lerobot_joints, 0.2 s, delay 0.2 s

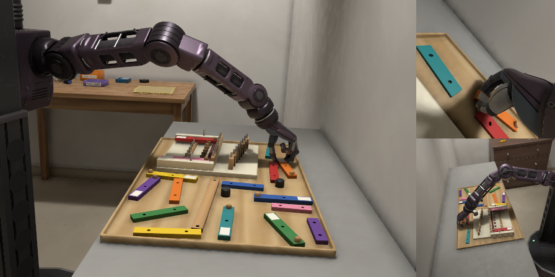R joints 27 107 -78 64 -68 21 -153, 217 -747 21, 0 0 -100, 43 -91 0, 19, tips 13 23 104, 20 55 105, 6 55 105, -8 33 54, -18 33 49. Torso joints 542. Base. Camera -951 -922 401, 91 31 -27, 33 -94 4
{"j1.pos": 26.8, "j2.pos": 106.5, "j3.pos": -77.7, "j4.pos": 63.9, "j5.pos": -67.6, "j6.pos": 21.1, "j7.pos": -153.1, "grip.pos": 24, "thumb_x.pos": 12.8, "thumb_y.pos": 23.0, "thumb_z.pos": 103.9, "index_x.pos": 20.0, "index_y.pos": 54.7, "index_z.pos": 105.0, "middle_x.pos": 5.5, "middle_y.pos": 54.9, "middle_z.pos": 105.0, "ring_x.pos": -8.2, "ring_y.pos": 33.4, "ring_z.pos": 53.9, "little_x.pos": -17.9, "little_y.pos": 32.9, "little_z.pos": 48.7, "t1.pos": 542.2, "forward.pos": 0.0, "left.pos": 0.0, "turn_left.pos": 0.0}

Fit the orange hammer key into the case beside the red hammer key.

{"j1.pos": 27.8, "j2.pos": 113.7, "j3.pos": -70.9, "j4.pos": 66.4, "j5.pos": -67.1, "j6.pos": 29.9, "j7.pos": -155.7, "grip.pos": 5, "thumb_x.pos": 13.5, "thumb_y.pos": 32.9, "thumb_z.pos": 101.5, "index_x.pos": 19.0, "index_y.pos": 48.7, "index_z.pos": 104.3, "middle_x.pos": 5.5, "middle_y.pos": 49.9, "middle_z.pos": 103.0, "ring_x.pos": -8.2, "ring_y.pos": 33.4, "ring_z.pos": 50.6, "little_x.pos": -16.9, "little_y.pos": 32.9, "little_z.pos": 46.6, "t1.pos": 542.2, "forward.pos": 0.1, "left.pos": 0.1, "turn_left.pos": 0.0}
